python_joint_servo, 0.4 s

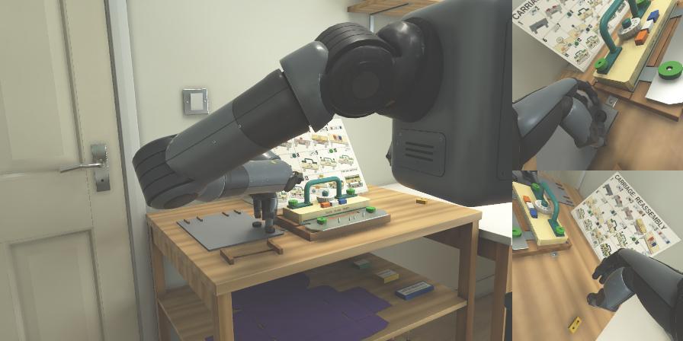R joints 70 67 -75 80 109 -45 -26, 687 -274 125, 0 0 -100, 70 71 0, 29, tips 17 24 124, 26 69 125, 6 70 124, -13 40 66. L joints 25 61 -49 112 33 -51 44, 570 204 19, 1 0 -100, -96 28 -1, 20, tips 17 -21 108, 26 -72 109, 6 -44 75, -13 -40 67. Torso joints 677. Base. Camera -394 467 356, 96 -23 -18, -24 -97 -4
right.servo_j([1.229, 1.166, -1.314, 1.390, 1.895, -0.782, -0.459])
right.gripper.move(0.029)
right.move_thumb(0.017, 0.024, 0.124)
right.move_index(0.026, 0.069, 0.125)
right.move_middle(0.006, 0.070, 0.124)
right.move_ring(-0.013, 0.040, 0.066)
left.servo_j([0.435, 1.059, -0.847, 1.961, 0.567, -0.898, 0.774])
left.gripper.move(0.020)
left.move_thumb(0.017, -0.021, 0.108)
left.move_index(0.026, -0.072, 0.109)
left.move_middle(0.006, -0.044, 0.075)
left.move_ring(-0.013, -0.040, 0.067)
torso.move(0.677)
base.move(0.000, 0.000, 0.000)

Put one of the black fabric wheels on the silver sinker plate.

right.servo_j([1.229, 1.167, -1.314, 1.391, 1.895, -0.783, -0.459])
right.move_thumb(0.016, 0.024, 0.124)
right.move_index(0.026, 0.070, 0.125)
right.move_middle(0.006, 0.071, 0.124)
left.servo_j([0.443, 1.053, -0.878, 1.929, 0.552, -0.885, 0.792])
left.move_thumb(0.018, -0.021, 0.108)
